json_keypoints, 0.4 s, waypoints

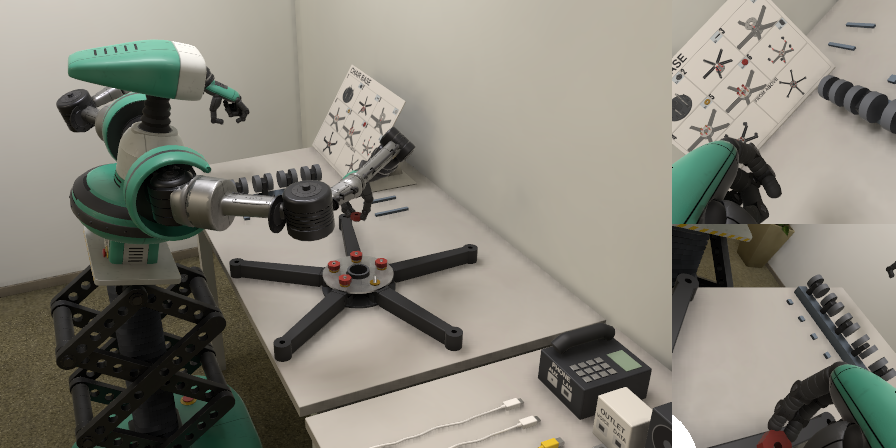R 504 -148 135, -1 0 -100, -51 86 1, 22, tips 15 26 124, 24 62 125, 6 63 125, -10 43 55, -22 42 51. L 356 462 182, 1 1 -100, -97 26 -1, 21, tips 17 -22 107, 17 -72 108, 7 -44 75, -9 -40 66, -22 -39 60. Base. Camera -115 -1652 954, 31 83 -46, 93 -37 -3
{"right": {"points": [505.3, -148.7, 255.2, 514.3, -166.3, 135.0, 493.1, -130.4, 135.4], "thumb": [14.6, 25.9, 123.7], "index": [23.6, 62.4, 124.8], "middle": [6.1, 62.9, 124.6], "ring": [-9.8, 43.0, 55.5], "little": [-21.8, 42.1, 50.5]}, "left": {"points": [354.6, 461.0, 302.2, 336.4, 467.3, 182.0, 376.0, 456.8, 182.5], "thumb": [17.0, -21.8, 106.8], "index": [16.9, -71.6, 107.9], "middle": [6.6, -44.0, 74.8], "ring": [-9.5, -40.3, 65.7], "little": [-21.6, -39.1, 59.8]}, "base": [0.0, 0.0, 0.000]}

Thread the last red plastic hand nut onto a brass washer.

{"right": {"points": [494.3, -216.1, 245.8, 505.2, -224.1, 125.8, 481.5, -212.1, 125.8], "thumb": [16.7, 44.9, 118.3], "index": [22.5, 53.9, 122.3], "middle": [6.1, 52.8, 120.6], "ring": [-10.0, 42.4, 56.1], "little": [-21.3, 41.7, 50.9]}, "left": {"points": [355.1, 461.3, 302.5, 336.4, 467.6, 182.3, 376.1, 457.2, 182.6], "thumb": [16.5, -22.4, 107.2], "index": [16.7, -71.0, 107.7], "middle": [6.5, -43.5, 73.6], "ring": [-9.5, -39.6, 65.4], "little": [-21.3, -39.2, 59.2]}, "base": [0.3, -0.4, 0.000]}
